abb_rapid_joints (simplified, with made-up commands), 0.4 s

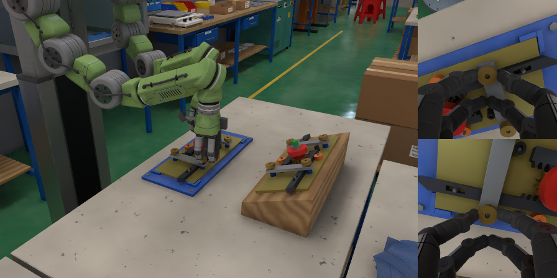R joints -13 26 19 65 124 142 34, 587 -82 56, 0 0 -100, -24 97 0, 18, tips 18 -16 146, 18 18 146, -18 6 143, -18 -5 142. L joints -18 -6 52 67 59 -147 -33, 487 68 57, 0 0 -100, 35 94 0, 19, tips 18 17 147, 18 -18 147, -18 -6 143, -18 7 143. Torso joints 697. Base. Camera 1057 -898 598, -44 77 -45, 87 50 0
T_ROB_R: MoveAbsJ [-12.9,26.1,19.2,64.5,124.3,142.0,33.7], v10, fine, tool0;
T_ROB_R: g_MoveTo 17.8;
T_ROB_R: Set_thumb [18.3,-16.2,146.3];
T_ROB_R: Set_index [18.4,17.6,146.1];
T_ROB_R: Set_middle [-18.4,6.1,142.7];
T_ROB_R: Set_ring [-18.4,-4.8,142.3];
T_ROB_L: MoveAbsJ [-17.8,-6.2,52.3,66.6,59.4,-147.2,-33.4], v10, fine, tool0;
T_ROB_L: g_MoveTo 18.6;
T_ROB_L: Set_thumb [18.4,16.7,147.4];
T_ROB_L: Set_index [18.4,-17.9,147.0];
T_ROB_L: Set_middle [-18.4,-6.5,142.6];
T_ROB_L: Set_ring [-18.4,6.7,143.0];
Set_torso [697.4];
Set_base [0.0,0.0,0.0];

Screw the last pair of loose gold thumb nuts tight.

T_ROB_R: MoveAbsJ [-11.3,23.1,22.8,64.5,124.0,142.9,86.5], v50, fine, tool0;
T_ROB_R: g_MoveTo 2.7;
T_ROB_R: Set_thumb [18.3,-0.2,139.3];
T_ROB_R: Set_index [17.4,-5.4,136.2];
T_ROB_R: Set_middle [-18.4,-4.8,136.7];
T_ROB_R: Set_ring [-18.4,6.2,136.3];
T_ROB_L: MoveAbsJ [-19.7,-6.3,48.7,72.2,63.3,-151.7,-83.2], v60, fine, tool0;
T_ROB_L: g_MoveTo 3.8;
T_ROB_L: Set_thumb [18.4,6.8,143.4];
T_ROB_L: Set_index [18.4,-3.9,142.0];
T_ROB_L: Set_middle [-18.4,-5.5,142.6];
T_ROB_L: Set_ring [-18.4,5.7,143.0];
Set_torso [696.5];
Set_base [-0.1,0.0,0.0];
